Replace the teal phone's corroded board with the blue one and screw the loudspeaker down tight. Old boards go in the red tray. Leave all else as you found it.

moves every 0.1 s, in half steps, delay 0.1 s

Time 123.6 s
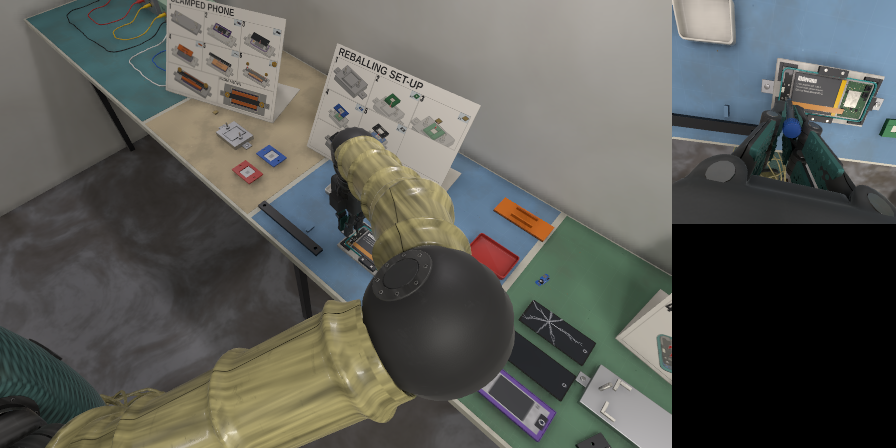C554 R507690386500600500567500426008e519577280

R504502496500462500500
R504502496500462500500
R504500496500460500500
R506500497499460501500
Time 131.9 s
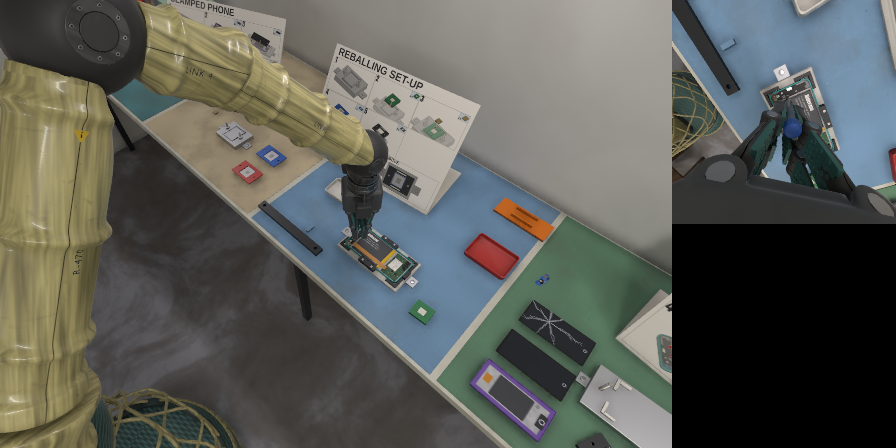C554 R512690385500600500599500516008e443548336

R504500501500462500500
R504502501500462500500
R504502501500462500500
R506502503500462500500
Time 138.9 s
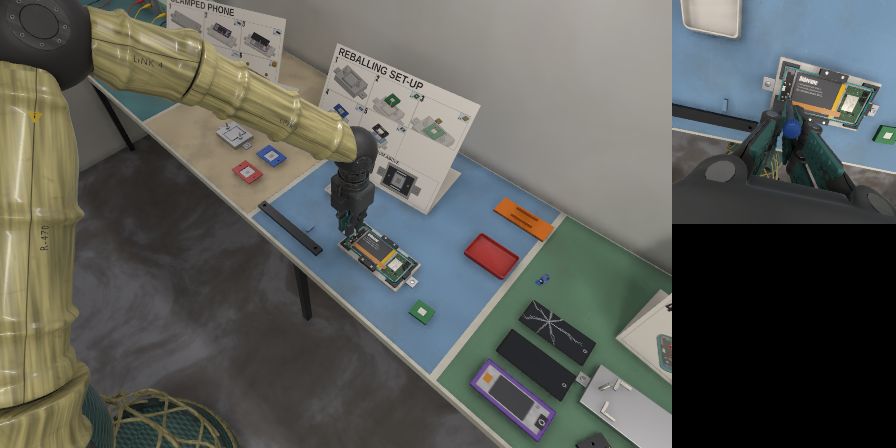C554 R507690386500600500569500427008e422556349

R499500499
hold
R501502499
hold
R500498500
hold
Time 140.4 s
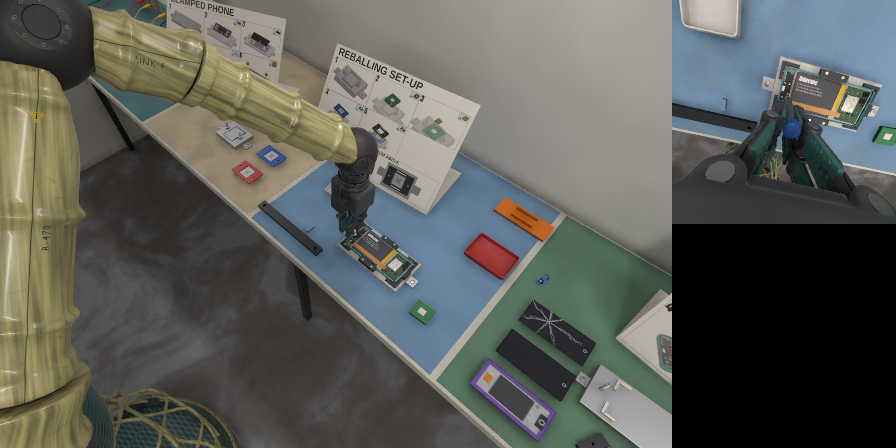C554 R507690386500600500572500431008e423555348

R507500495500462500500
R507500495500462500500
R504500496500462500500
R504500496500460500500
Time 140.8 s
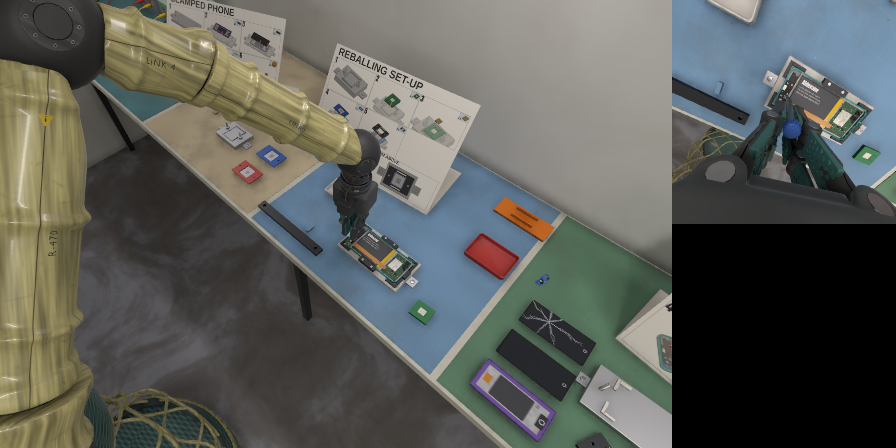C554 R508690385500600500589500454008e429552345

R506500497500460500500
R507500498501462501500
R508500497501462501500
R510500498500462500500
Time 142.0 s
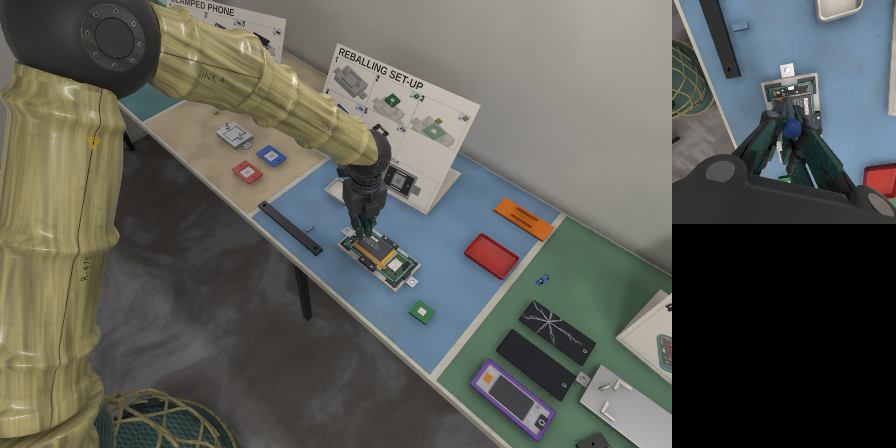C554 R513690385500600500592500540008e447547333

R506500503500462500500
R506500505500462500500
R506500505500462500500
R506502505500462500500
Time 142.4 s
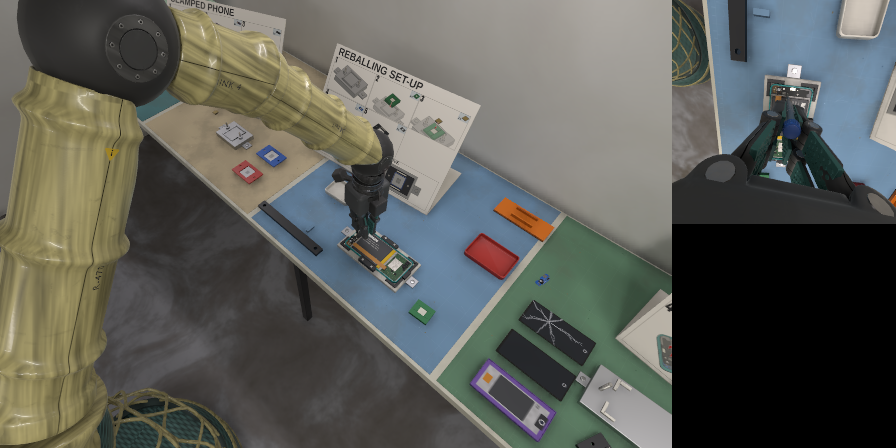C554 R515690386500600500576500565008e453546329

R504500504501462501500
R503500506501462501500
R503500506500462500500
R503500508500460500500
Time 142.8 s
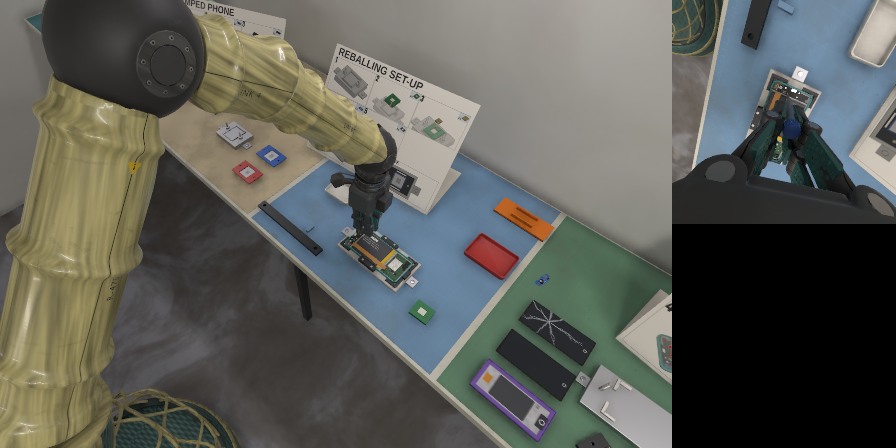C554 R516690387500600500554500584008e459546326

R503500508500460500500
R502502507501462499500
R502502507501462499500
R500500508500462500500
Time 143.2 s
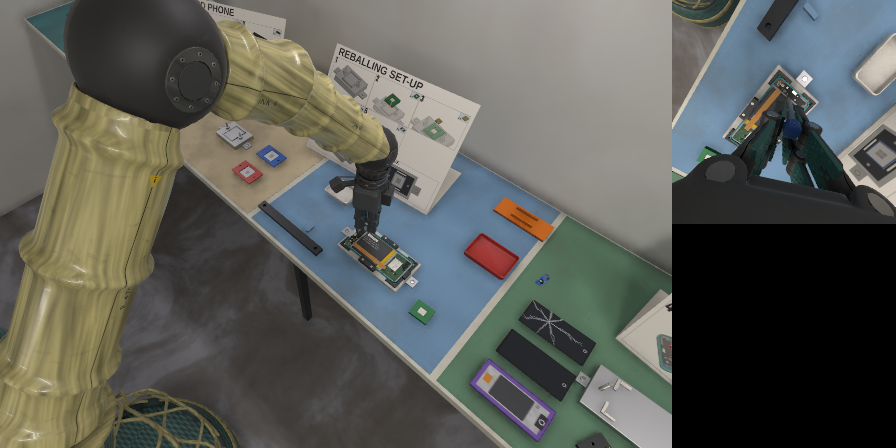C554 R516690388500600500527500596008e464547323

R500500508500462500500
R500502506501462501500
R499502507501462501500
R499500507500462500500
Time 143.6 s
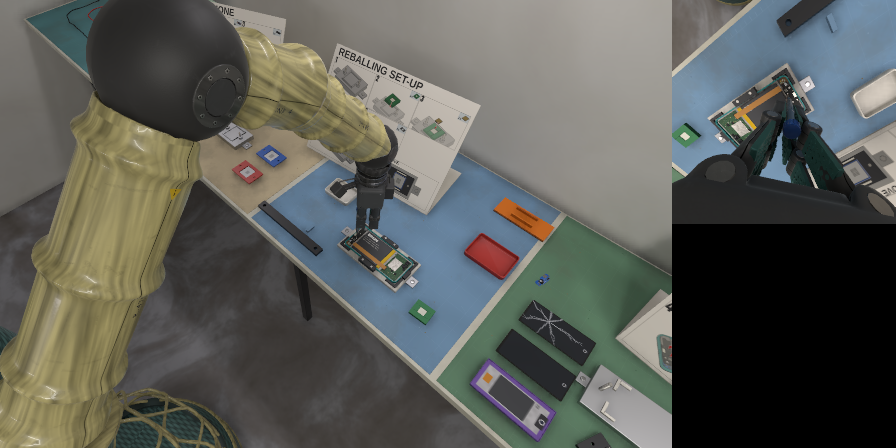C554 R516690390500600500502500600008e468548320

R499500507500462500500
R498502509500462500500
R499502507501462499500
R496502507501460499500
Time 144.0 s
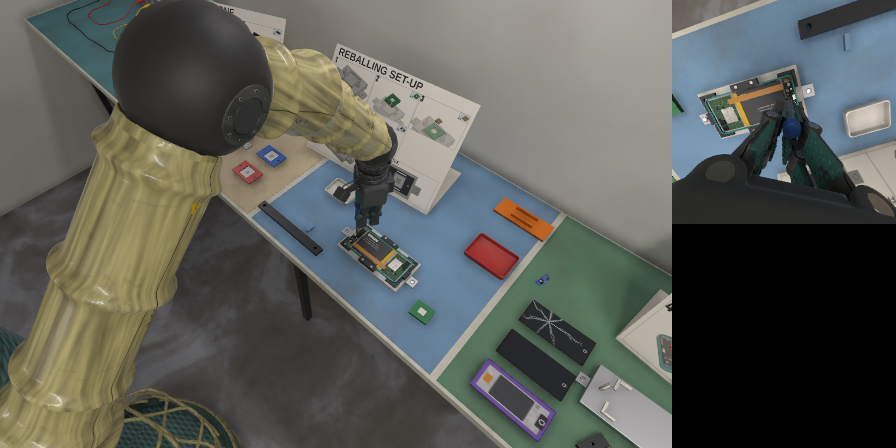C554 R516690392500600499470501595008e474549317

R496502507501462501500
R495502506501462501500
R495500506500462500500
R495502506500462500500
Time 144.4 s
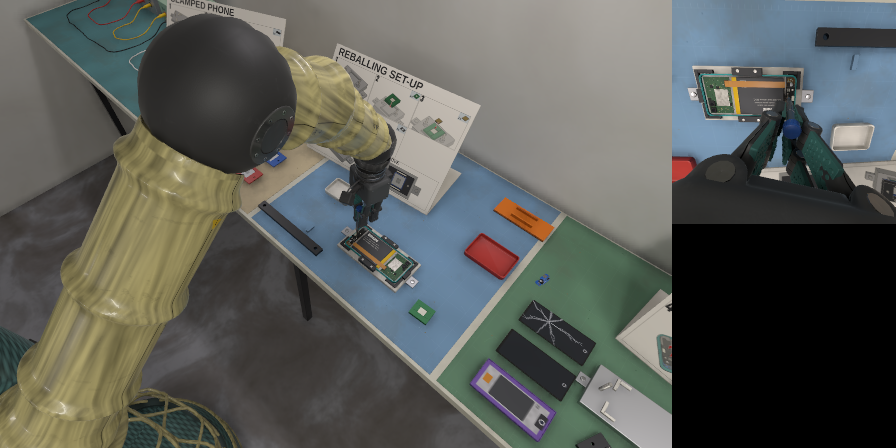C554 R516690393500600500446500584008e478550314

R495502506500462500500
R493502505500462500500
R493500505501460501500
R494500503501470501500
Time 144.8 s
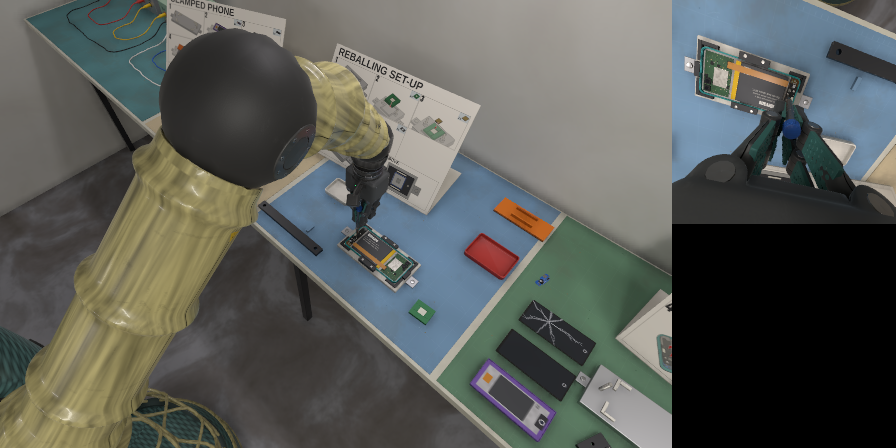C554 R514690394500600499422500562008e483552311

R497500500500486500500
hold
hold
R497502500500492500500
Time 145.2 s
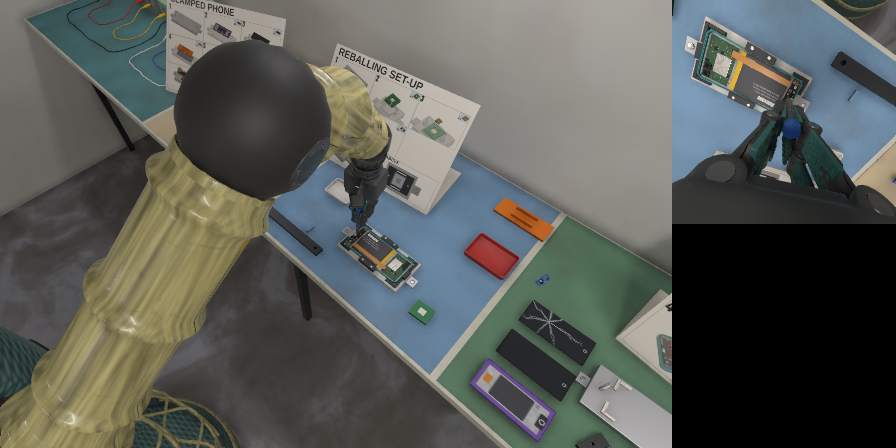C554 R514690395500600500416500554008e484552311

R496502502500476500500
R494502503500466500500
R492500503501462501500
R492502503501460501500
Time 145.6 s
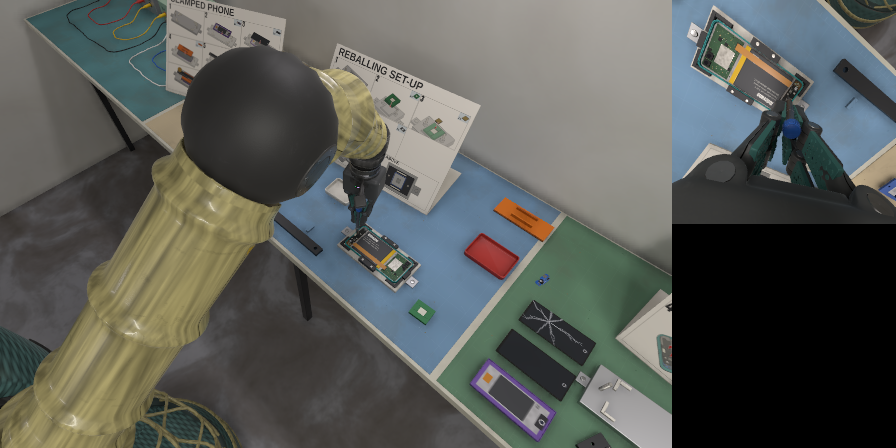C554 R513690395500600500407500537008e487554308

R492502503500460500500
R490502502500462500500
R492500500501462501500
R492500500501462501500
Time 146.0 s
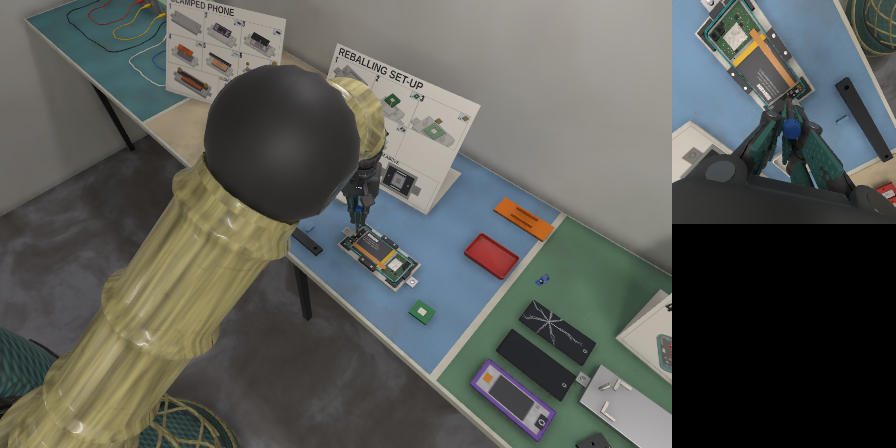C554 R511690395500600500400500508008e491555306

R493502499500462500500
R490502499500462500500
R490502499500460500500
R493500499501460501500
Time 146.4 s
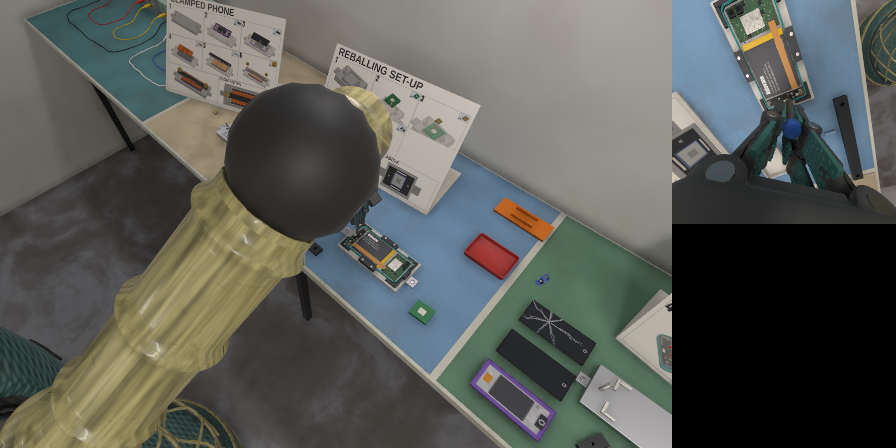C554 R510690395500600500402500479008e494557303

R493500499501462501500
R493502496500462500500
R493502496500462500500
R493500496501462501500
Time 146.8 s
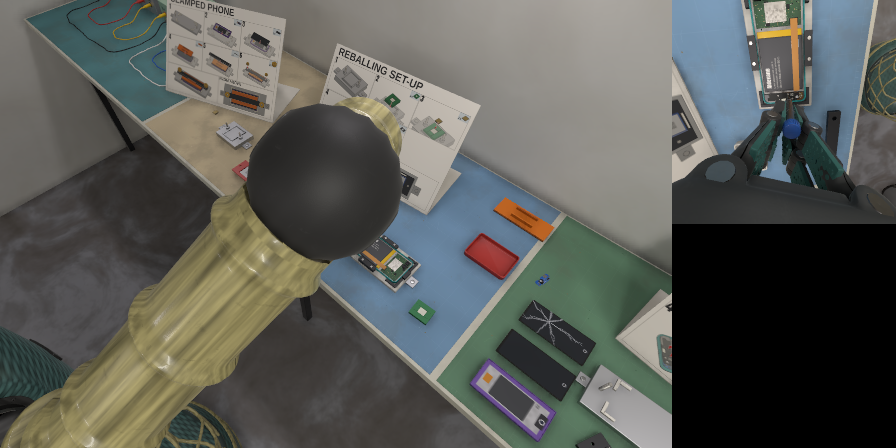C554 R508690395501600500413501451008e498559300

R494500495501462501500
R494502495499462501500
R494502495499462501500
R494500495500462500500
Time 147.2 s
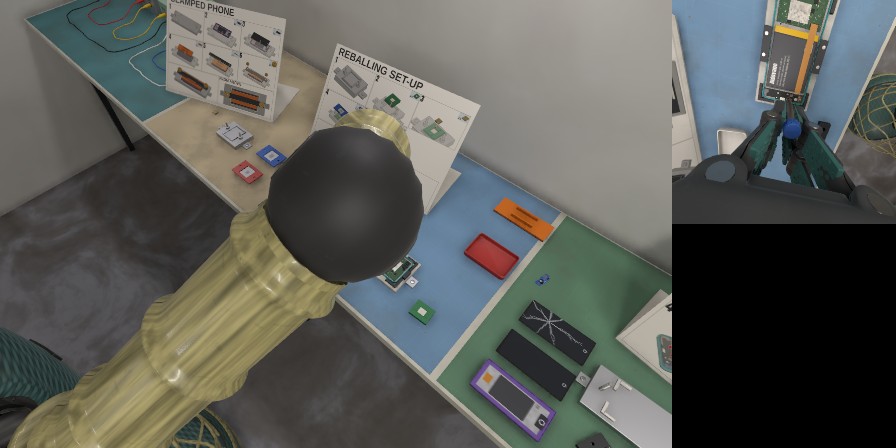C554 R507690394500600500430500428008e502562296

R494500495501460501500
R494500495501460501500
R495500493500462500500
R495500493500462500500
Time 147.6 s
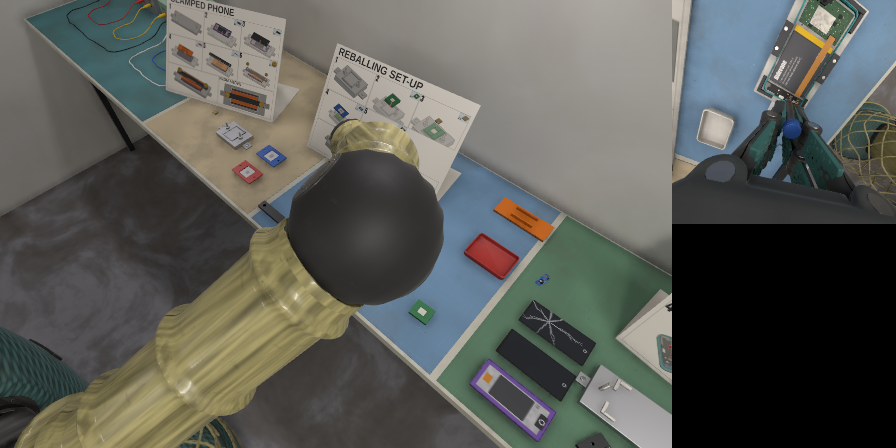C554 R506690392500600501451501413008e505564294

R497500494499462501500
R498500493499462501500
R498502493500462500500
R497502492500462500500
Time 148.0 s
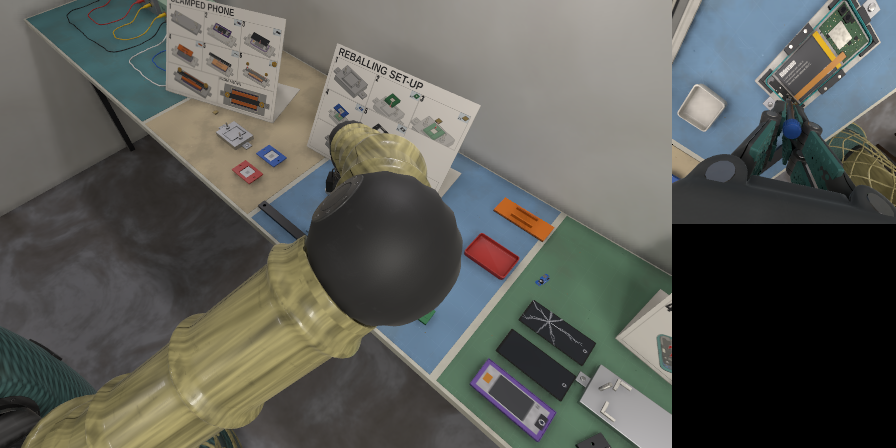C554 R506690391500600500482500402008e509567290

R498500493500462500500
R498500493500462500500
R500502492500462500500
R500502492499462501500
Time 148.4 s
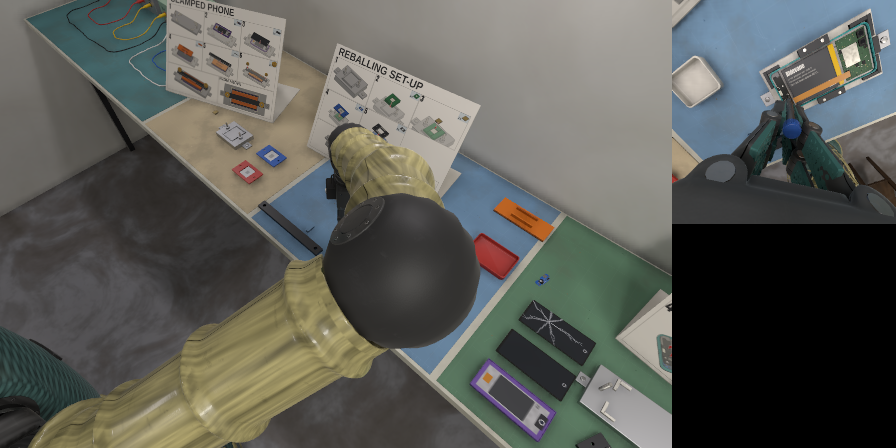C554 R505690389501600500511500401008e512570286

R501502493499462501500
R503500494500462500500
R503500494500462500500
R503500494500462500500
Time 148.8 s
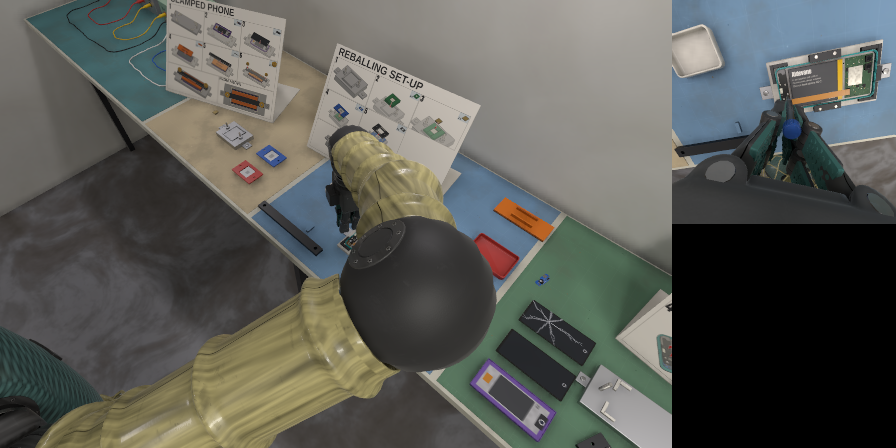C554 R506690388500600500539500408008e515573284

R503500494500460500500
R504500493500460500500
R505500494499462501500
R504500496499462501500
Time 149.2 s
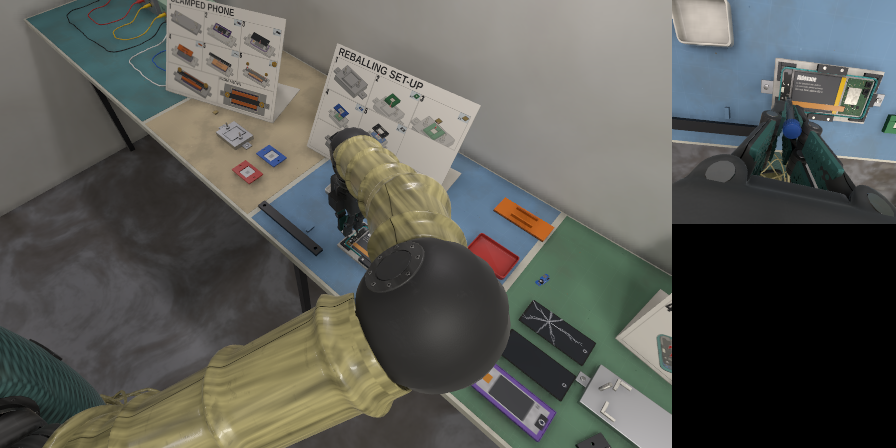C554 R507690386500600500565500424008e518576281

R504500496500462500500
R504502496500462500500
R504502496500462500500
R506500497500462500500
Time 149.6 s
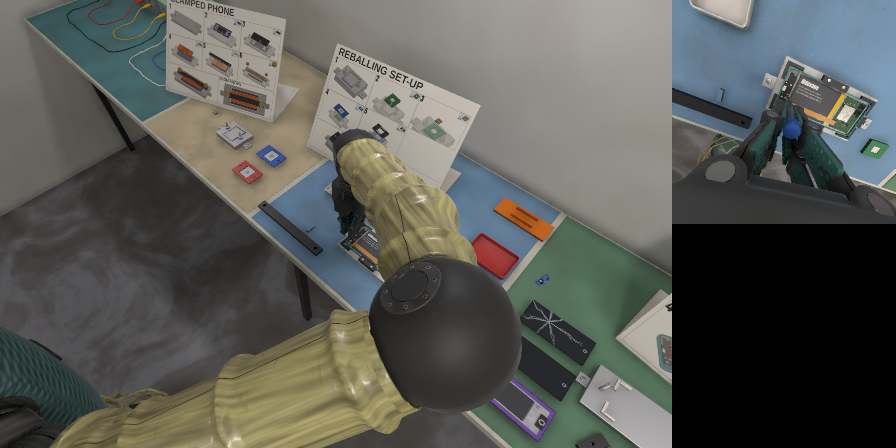C554 R508690385500600500584500445008e520579278

R506500497500462500500
R504500498500470500500
hold
hold
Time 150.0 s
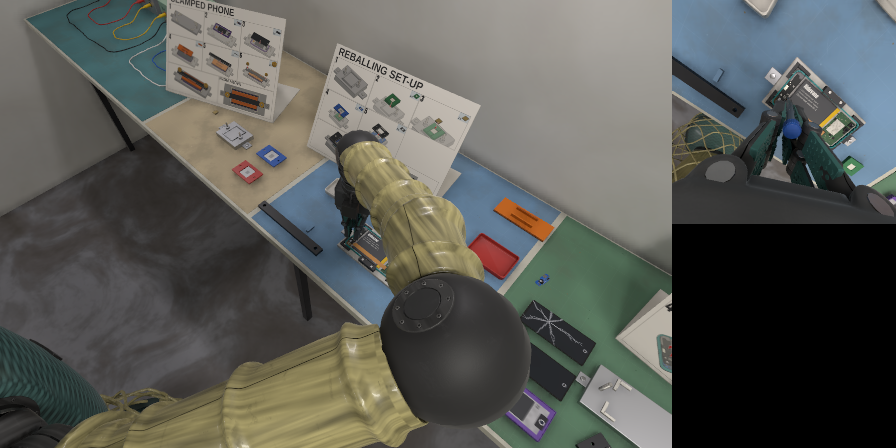C554 R509690385500600500594500467008e522581277

R500500500500500500500
hold
hold
R499496501
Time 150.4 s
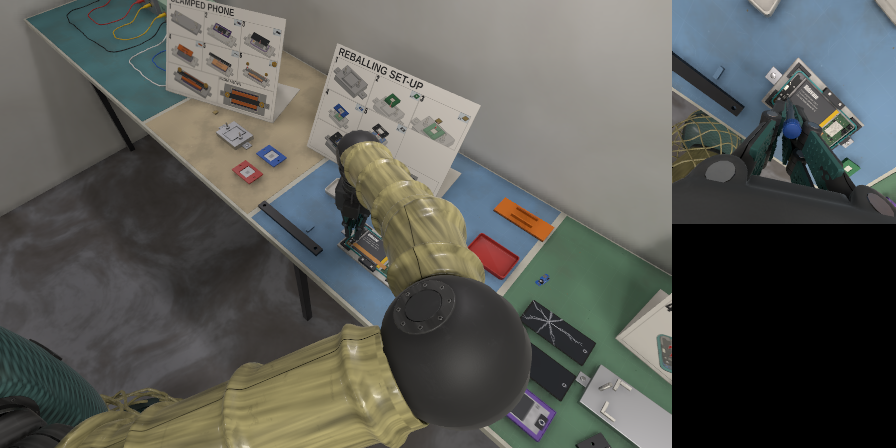C554 R509690385500600500595500467008e522581277

R497494500500508500500
R492496503500542500500
R485498508500580500500
R482498513500600500500e467460532
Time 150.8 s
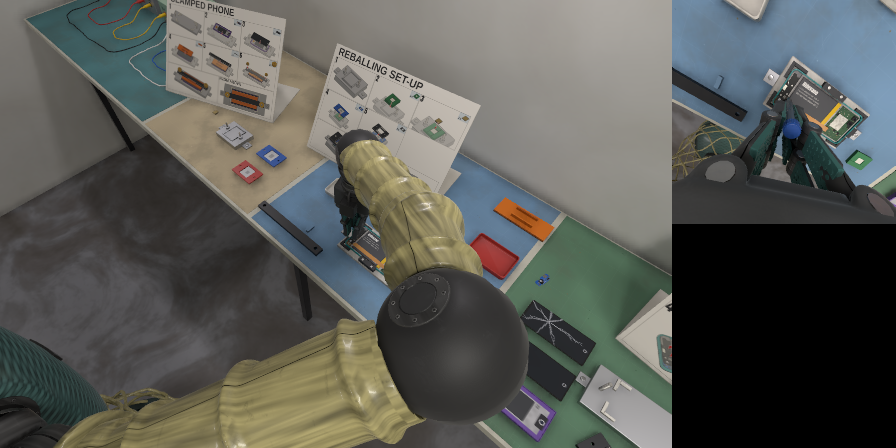C554 R508690385500600500580501440008e519577279

R485498516499606499500e463458537
R491498519499608499500e459458541
R495498520500612500500
R498498520500612500500
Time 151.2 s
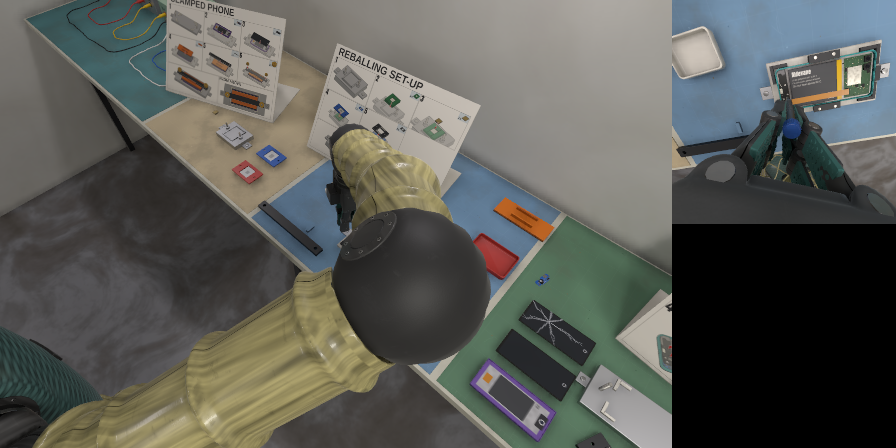C554 R506690389500600500511500401008e510568288

R501498520500612500500
R504498520499614499500e447460549
R509498517499612499500
R513500515501612499500
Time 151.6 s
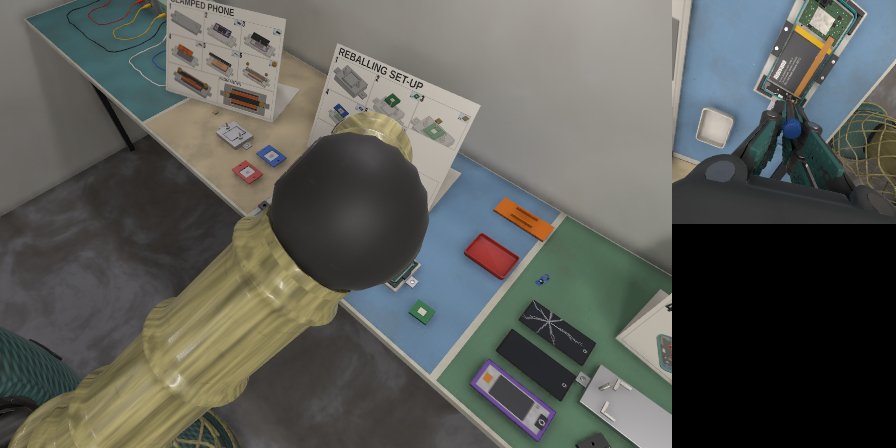C554 R507690393500600500432499426008e499559298

R516500512501612499500
R517498508499612499500
R519498503499612499500
R520498499499612499500e444478541
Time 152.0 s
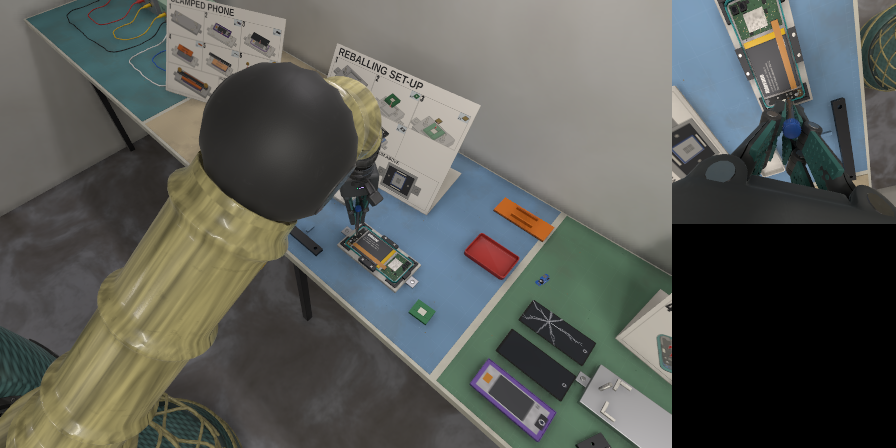C554 R511690395500600500400500502008e485552309

R520498494500612500500
R518498489500612500500
R515498487499612499500
R511498485499610499500
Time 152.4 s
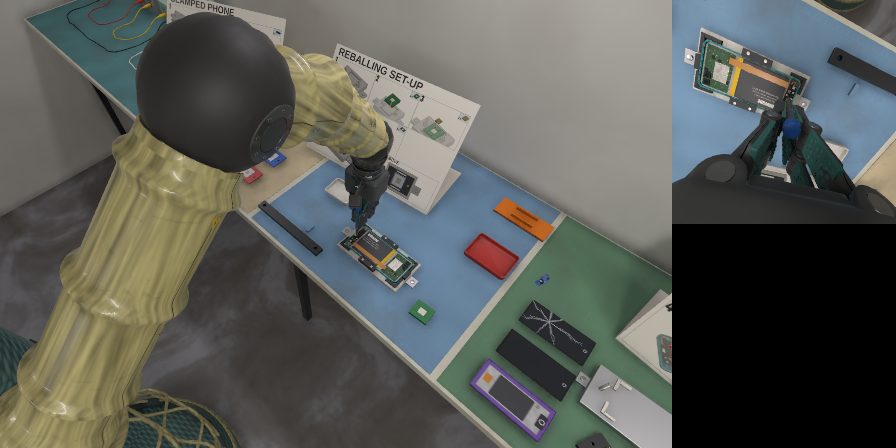C554 R515690393500600500436500577008e473549318

R508500483499610499500
R505500480499612499500
R501500479499612499500
R494498480500612497500e432498541
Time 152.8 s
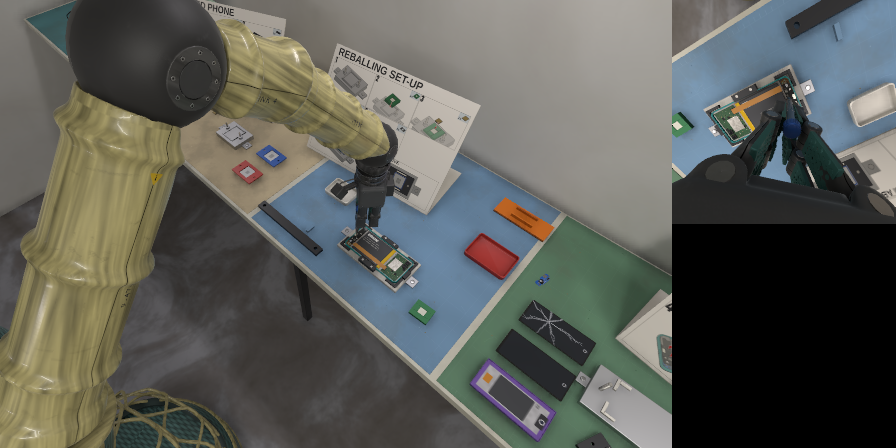C554 R516690389500600500515500599008e458547327

R491498481499612499500e432502541
R489498482500612500500e427508547
R485500486500612500500
R481500491499612499500
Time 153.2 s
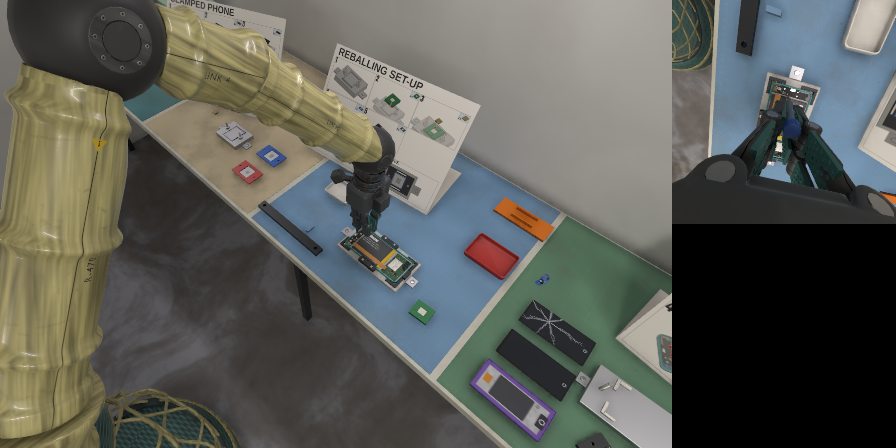C554 R514690385500600500584500554008e442548337

R479500494499612499500
R479500497499612499500
R480500501500610500500
R483500506500604500500e454520526
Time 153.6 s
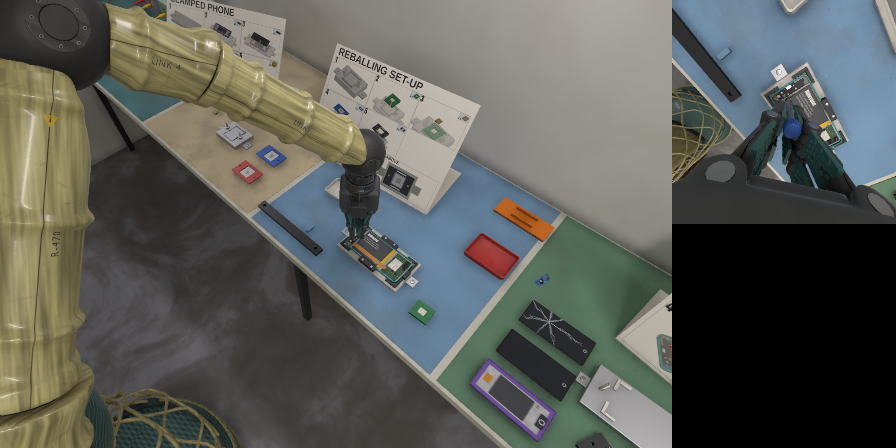C554 R509690385500600500596500473008e424555348

R485500508500594500500e486502503
R489500506500580500500e496496496
R493500505500546500500e500496497
Re501498499
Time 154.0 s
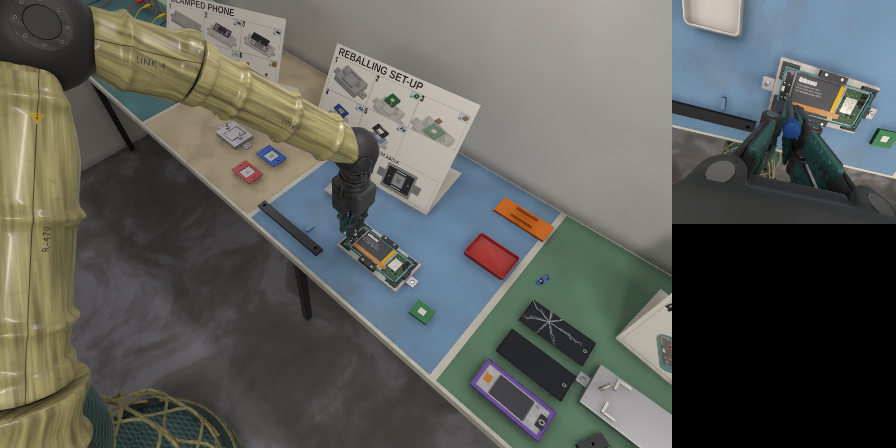C554 R507690386500600500567500426008e422555349

R499498501500502500500
hold
hold
hold
hold
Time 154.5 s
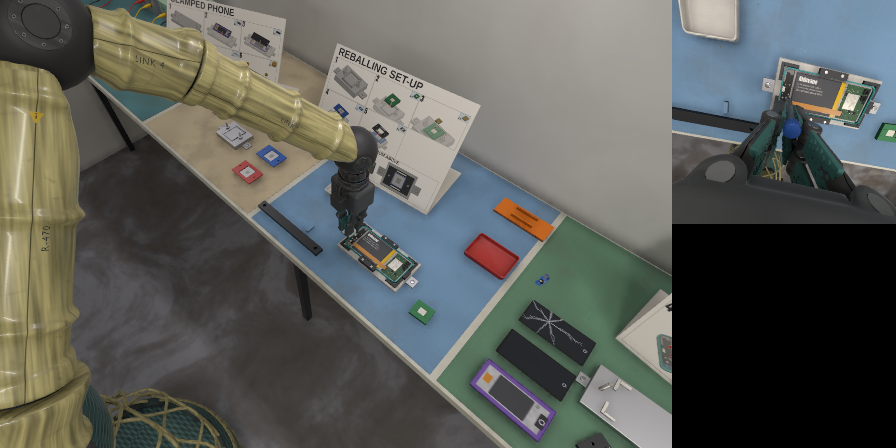C554 R507690386500600500566500425008e422555349

R500502497
hold
hold
R500498500
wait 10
R499500501
R500500503
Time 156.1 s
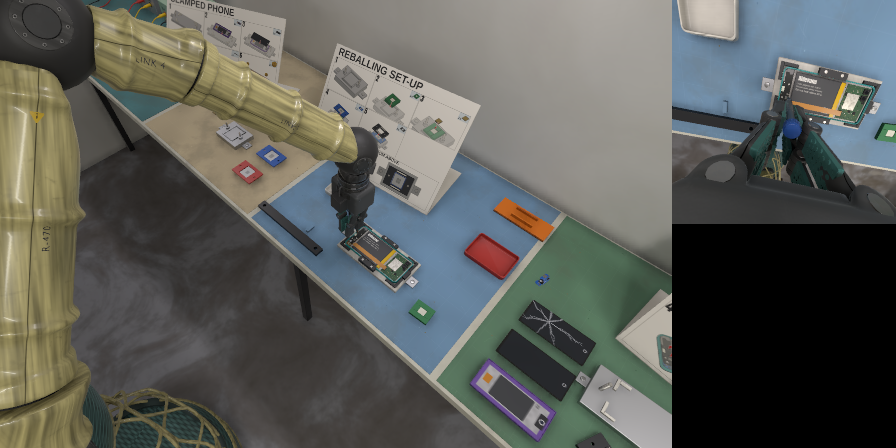C554 R507690386500600500566500425008e422555349

hold
R500498500
hold
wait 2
R500500500500496500500
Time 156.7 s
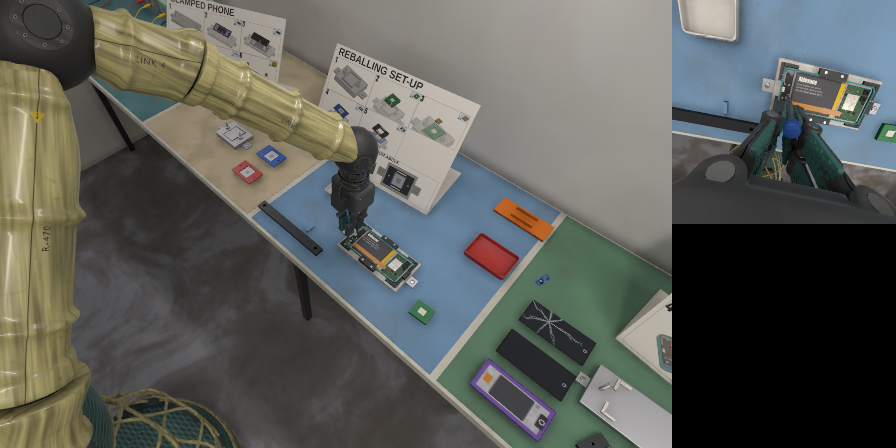C554 R507690386500600500566500425008e422555349

R503500497500482500500
R504500496500470500500
R504500496500464500500
R504500496500462500500
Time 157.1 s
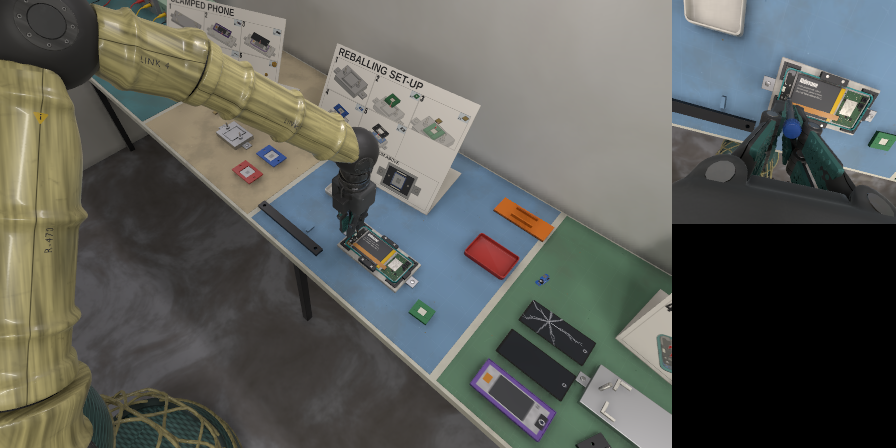C554 R508690386500600500577500437008e426554347

R503500497500462500500
R506500497500464500500
R506500497500464500500
R506500497500462500500
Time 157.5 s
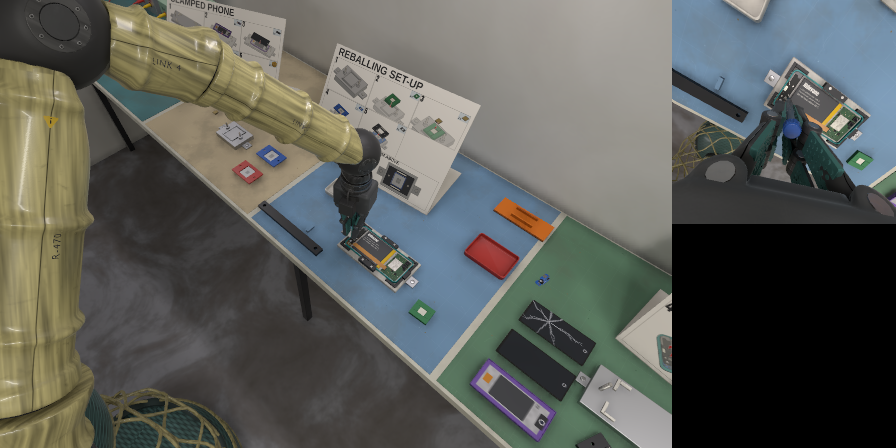C554 R509690385500600500592500461008e432551343

R507500495500462500500
R508500497500464500500
R508502500500464500500
R507500501501462501500
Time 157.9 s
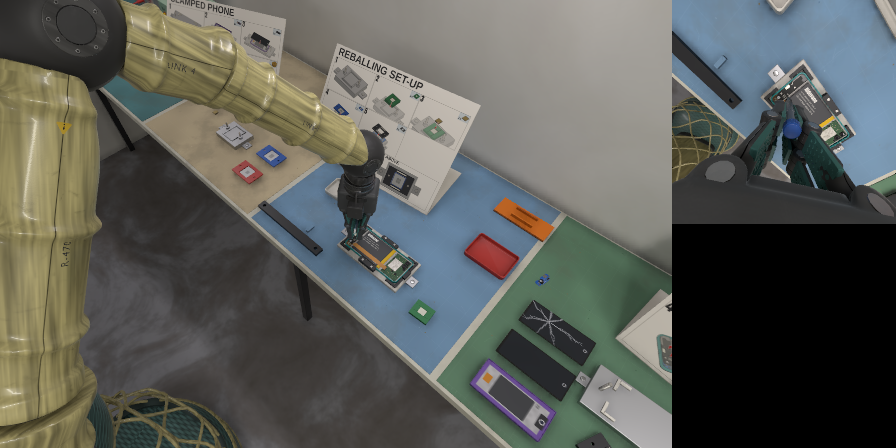C554 R510690385500600500599500488008e438549339

R507500501501462501500
R507500501500464500500
R504500501500464500500
R504500501500462500500
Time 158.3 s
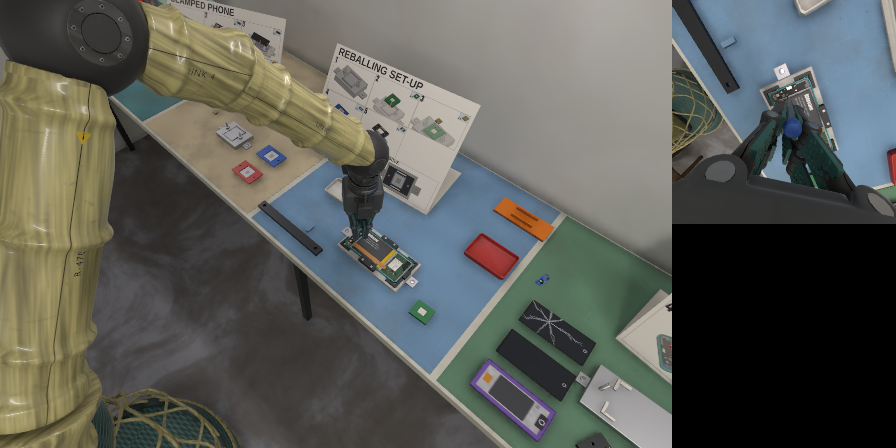C554 R512690385500600500599500516008e444547335

R504502501501462499500
R506502500500464500500
R506500503500464500500
R506500503500462500500
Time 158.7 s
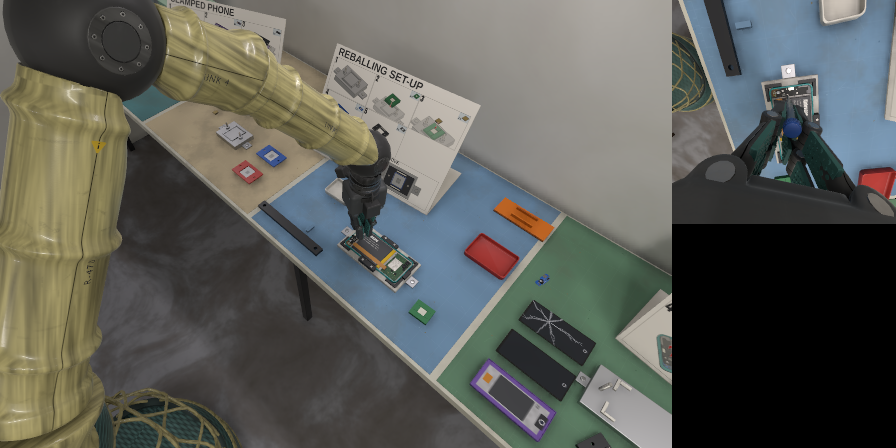C554 R513690385500600500592500540008e448547332

R506502503500462500500
R504500504500464500500
R503500506500464500500
R503500506500462500500
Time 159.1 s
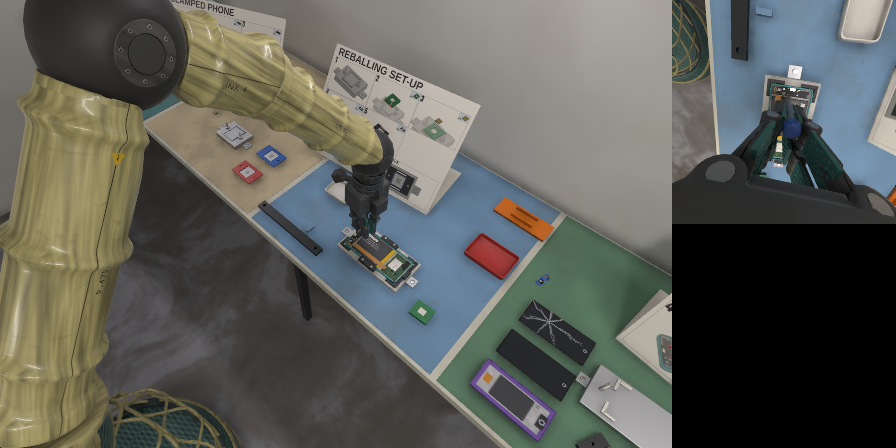C554 R514690386500600500574500567008e455546328

R503500506500462500500
R503500506500464500500
R503500506500464500500
R503502506501462501500
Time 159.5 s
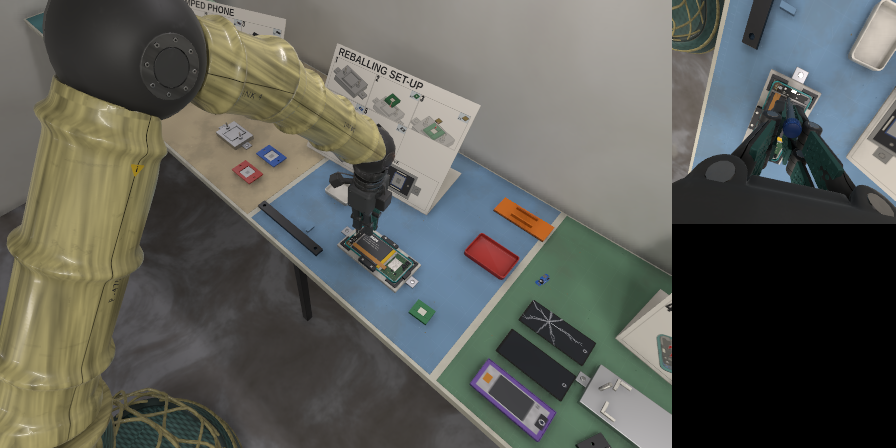C554 R515690387500600500553500585008e460546325

R503500506501462501500
R503500506500464500500
R502502507500464500500
R500502508500462500500
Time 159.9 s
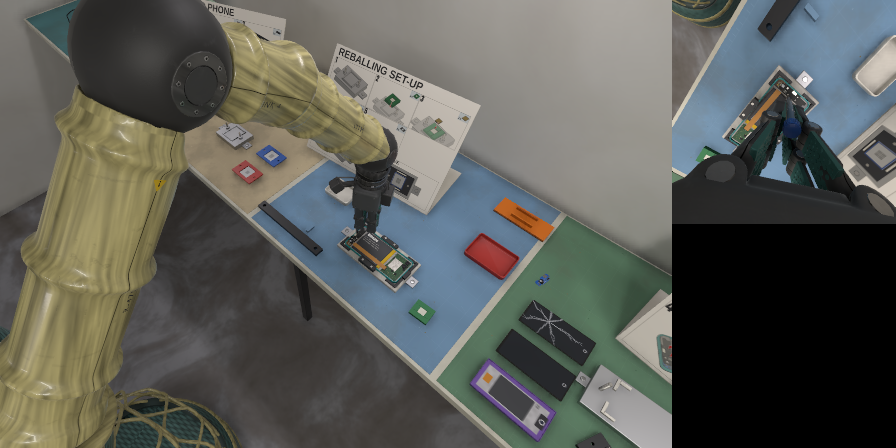C554 R516690388500600500527500596008e465547322

R500500506500462500500
R500500506500464500500
R499502507500464500500
R499502507500464500500
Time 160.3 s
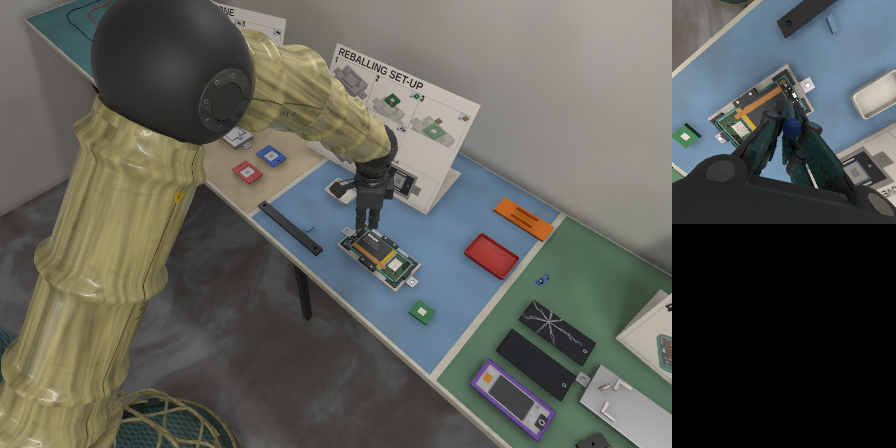C554 R516690390500600500499500600008e470548319

R499500507501462501500
R499502507501462501500
R497500506501462499500
R496500507501464499500
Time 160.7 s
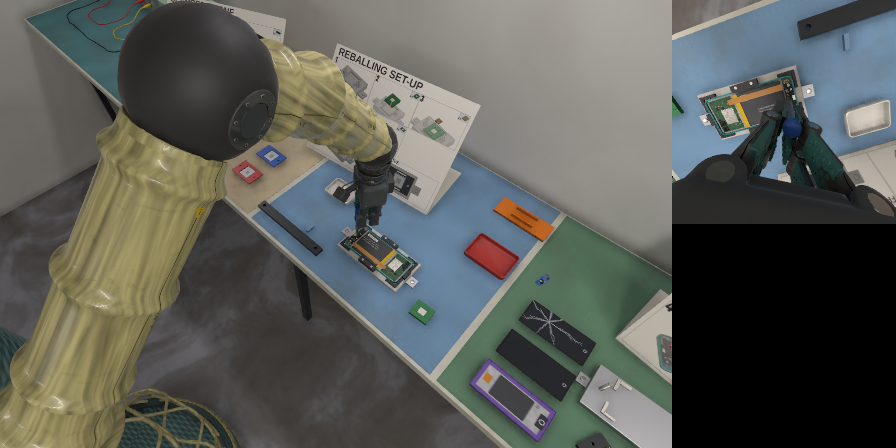C554 R516690391500600500470500596008e475549316

R496500507500464500500
R496500507500462500500
R496502504500462500500
R495502506500464500500
